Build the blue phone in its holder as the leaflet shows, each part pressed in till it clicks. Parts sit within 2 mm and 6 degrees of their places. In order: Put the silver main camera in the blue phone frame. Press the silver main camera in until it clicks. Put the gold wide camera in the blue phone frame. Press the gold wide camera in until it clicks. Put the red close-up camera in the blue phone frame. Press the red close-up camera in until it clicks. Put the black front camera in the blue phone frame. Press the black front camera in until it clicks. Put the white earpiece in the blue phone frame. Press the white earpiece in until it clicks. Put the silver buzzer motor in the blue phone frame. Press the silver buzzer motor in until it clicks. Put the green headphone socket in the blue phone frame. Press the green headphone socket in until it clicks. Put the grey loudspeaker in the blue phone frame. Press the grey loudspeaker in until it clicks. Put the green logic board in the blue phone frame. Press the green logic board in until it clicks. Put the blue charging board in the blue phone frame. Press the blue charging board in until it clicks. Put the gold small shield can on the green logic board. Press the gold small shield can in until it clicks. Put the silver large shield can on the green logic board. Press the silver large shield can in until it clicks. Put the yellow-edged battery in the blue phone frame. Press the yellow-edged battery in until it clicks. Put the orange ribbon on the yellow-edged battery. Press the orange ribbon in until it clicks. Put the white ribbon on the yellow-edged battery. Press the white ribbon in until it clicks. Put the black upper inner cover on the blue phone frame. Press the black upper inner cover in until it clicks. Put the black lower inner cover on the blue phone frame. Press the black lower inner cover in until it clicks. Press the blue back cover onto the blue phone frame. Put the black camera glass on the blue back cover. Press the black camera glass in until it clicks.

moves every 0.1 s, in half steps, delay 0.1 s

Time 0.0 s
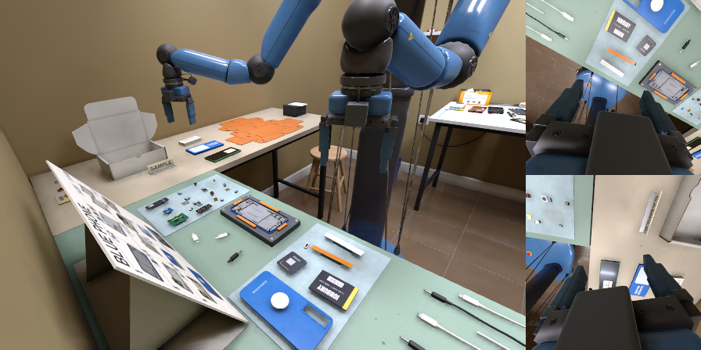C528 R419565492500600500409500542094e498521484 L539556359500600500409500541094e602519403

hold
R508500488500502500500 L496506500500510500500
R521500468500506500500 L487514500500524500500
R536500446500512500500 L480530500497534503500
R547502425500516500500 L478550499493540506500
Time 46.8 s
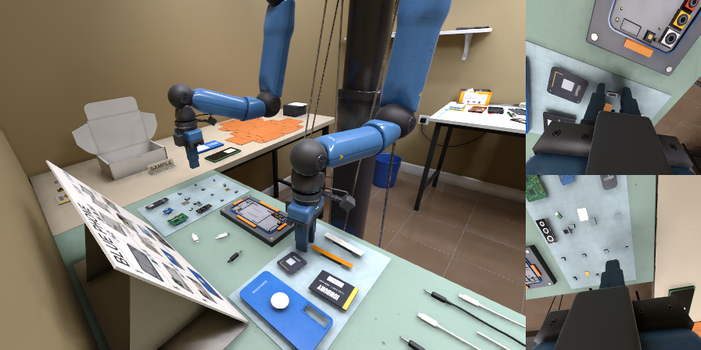C528 R437592448500600500430500572000e503552491 L519614370500600500556500583028e584553417

hold
L500498500500500500494
hold
L500488500
L502476500
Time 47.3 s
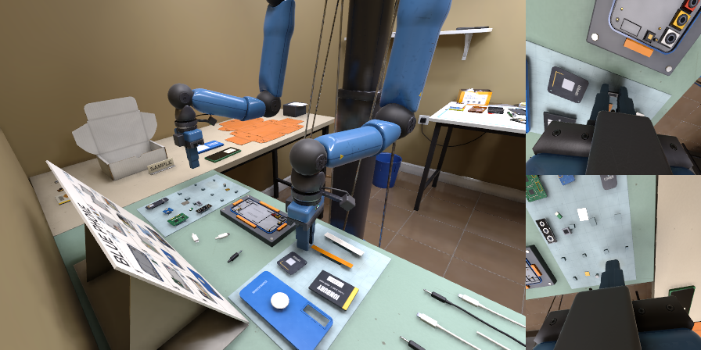C528 R437592448500600500430500572000e503552491 L519613370500600500556500583017e584553417

L502468500
L500468500
L500480502
hold
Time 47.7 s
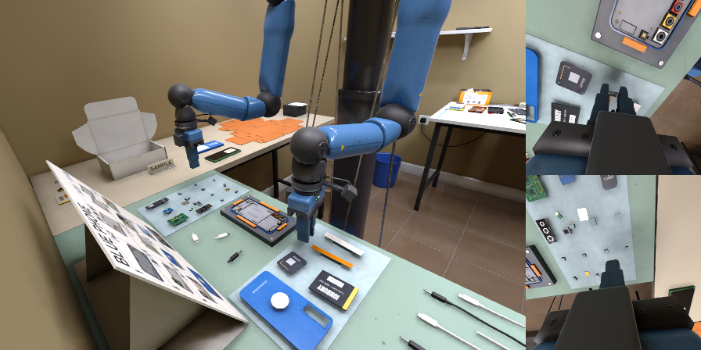C528 R437592448500600500430500572000e503552491 L519607370500600500556500583017e584553417

L500498500
hold
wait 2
L485494511500506500500
L466490524500510500500
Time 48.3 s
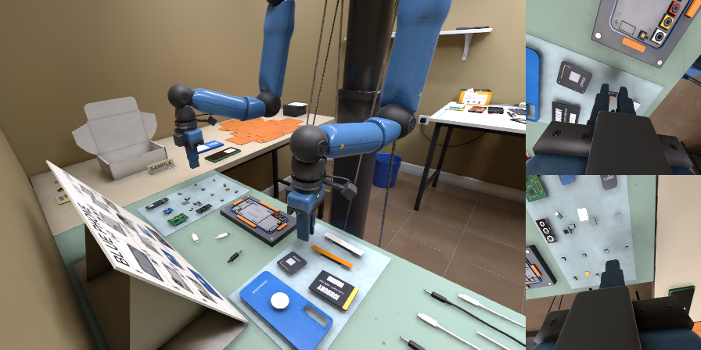C528 R437592448500600500430500571000e503552491 L519606371500600500557500582017e584553417

L448488537500516500500
L433490548500520500500
L435498548500518500500
L447506539502514500500
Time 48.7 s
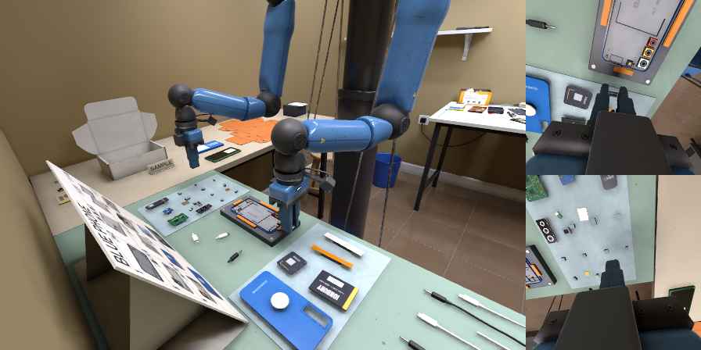C528 R437592448500600500430500572000e503552491 L508604378500600500566500575017e579552416

L466514524502510502500
L483516513500506502500
L496510506
hold
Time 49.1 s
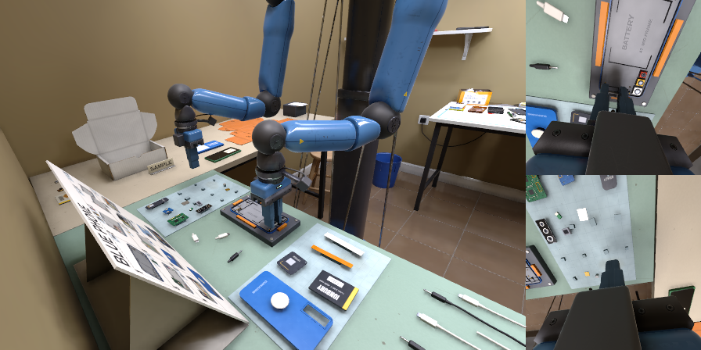C528 R437592448500600500430500571000e503552491 L500607384500600500572500570017e574551415

hold
L500500500
hold
L500504500
L500506500
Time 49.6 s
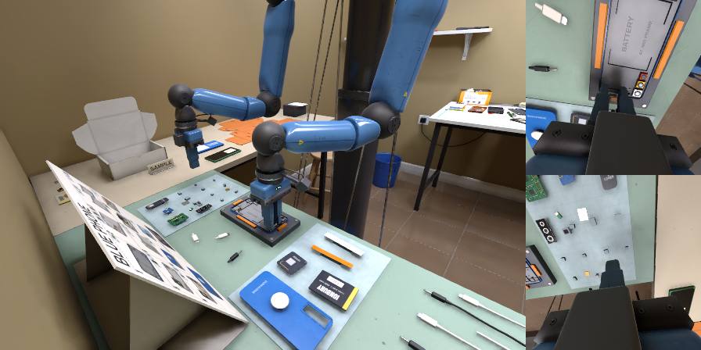C528 R437592448500600500430500572000e503552491 L500607384500600500572500570017e574551415

L502504500
L502502500500500500510
L500500500500500500506
hold
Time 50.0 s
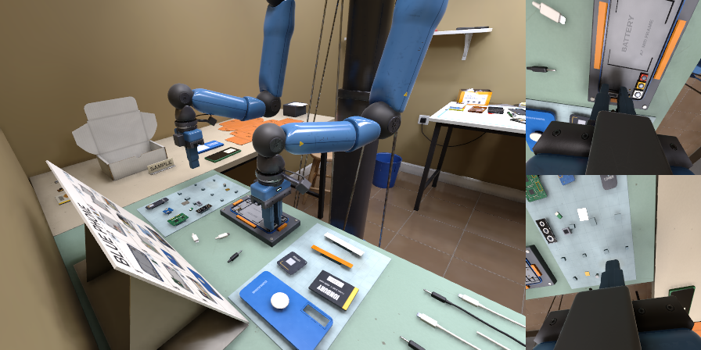C528 R437592448500600500430500572000e503552491 L500608384500600500572500570017e574551415

hold
hold
L500496500
L502494498
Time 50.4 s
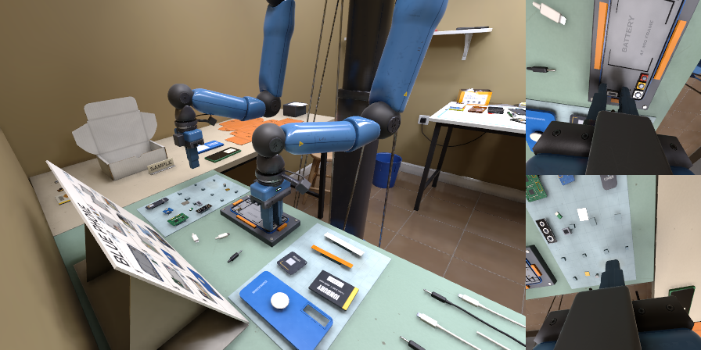C528 R437592448500600500430500572000e503552491 L500608384500600500572500570023e574551415

L504496496
L506498494
hold
hold
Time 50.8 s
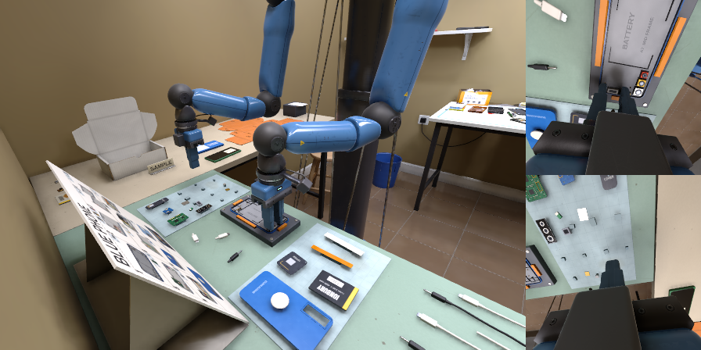C528 R437592448500600500430500572000e503552491 L501607383500600500572500570023e574551415

L500500500500500500477
hold
hold
hold
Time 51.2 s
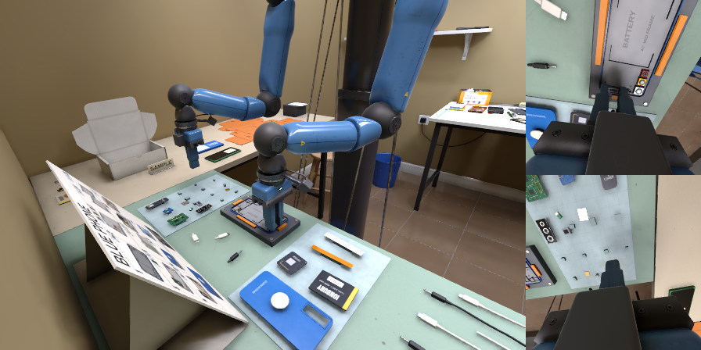C528 R437592448500600500430500572000e503552491 L501607383500600500572500570003e574551415

hold
hold
L500502502
L500510502
L500518500
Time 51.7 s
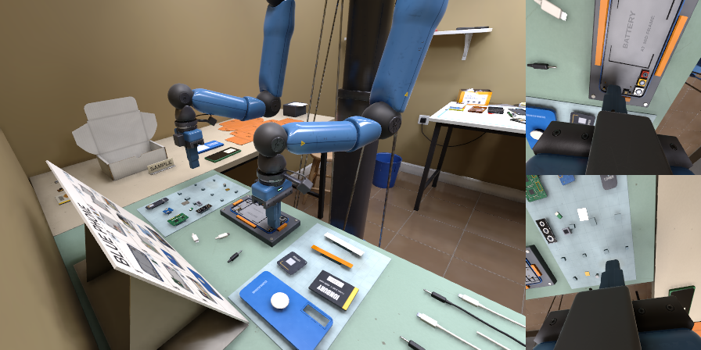C528 R437592448500600500430500572000e503552491 L501608384500600500572500570000e574551415

L500524500
L500530500
L500532498
L502530498
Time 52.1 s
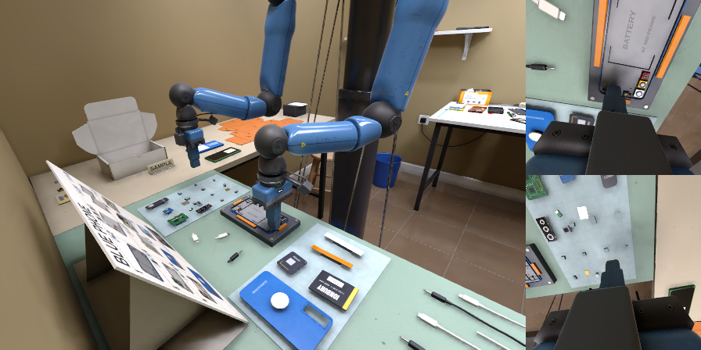C528 R438592449500600499430500571000e503552491 L501609384499600499572501570000e574551415

L502516498
L502504500
L500500500
hold
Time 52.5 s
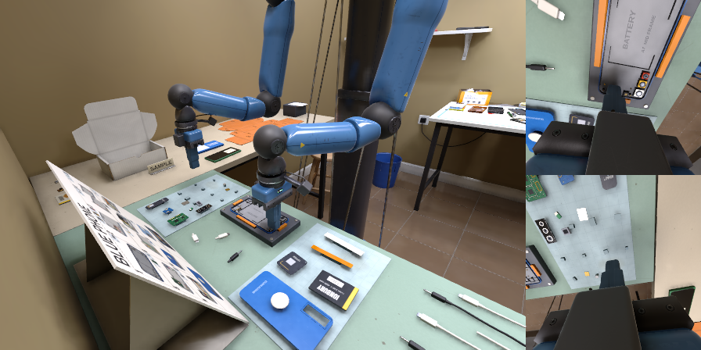C528 R437593448500600500430500572000e503552491 L501609384500600500572500570000e574551415

hold
hold
L500486500500500500534
L498472502
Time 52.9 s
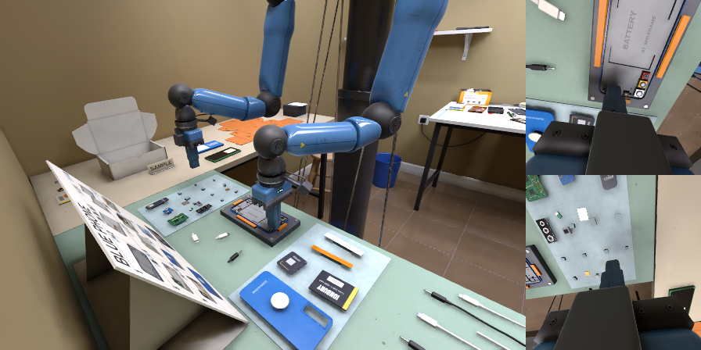C528 R437592449500600500430500572000e503552491 L501609384500600500572500570000e574551415

L496470504
L494474506
L498484506
L500496502
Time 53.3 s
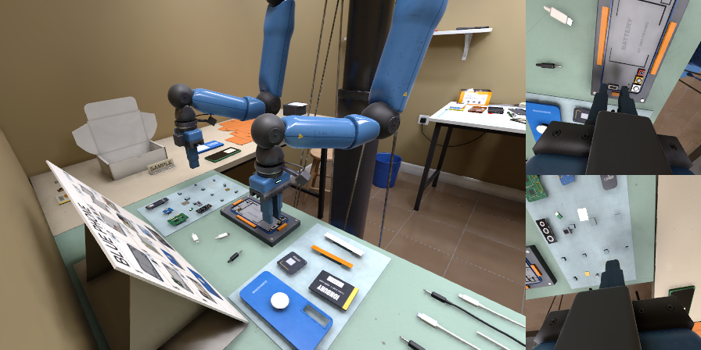C528 R437592448500600500430500572000e503552491 L500602384500600500572500570028e574551415

hold
hold
hold
hold
R518506503500500500520 L515492487500482500500
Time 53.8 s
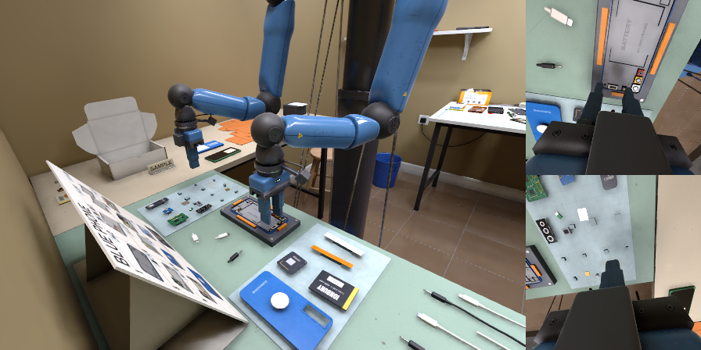C528 R437592448500600500430500572000e503552491 L500603384500600500572500570034e574551415

R538516506 L530486470500462500500
R558524508 L549482451500444500500
R572532509 L564476438500428500500
R573538511 L571476430500418500500
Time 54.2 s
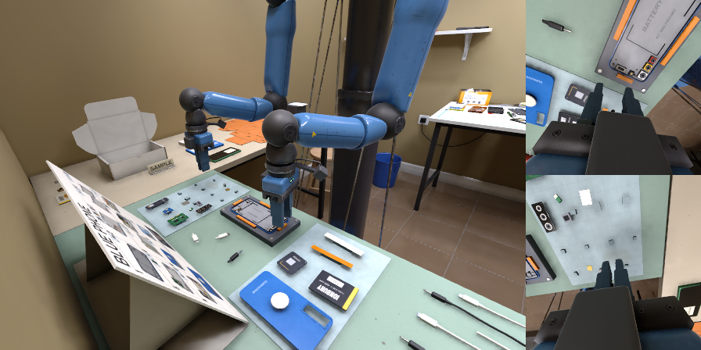C528 R449598450500600500430500572020e513553496 L510598374500600500537500593034e578552414

R569540510 L573478426500414500500
R554532507 L573482426500414498500
R536522506 L573484426500414498500
R516512503 L569486428500418498500
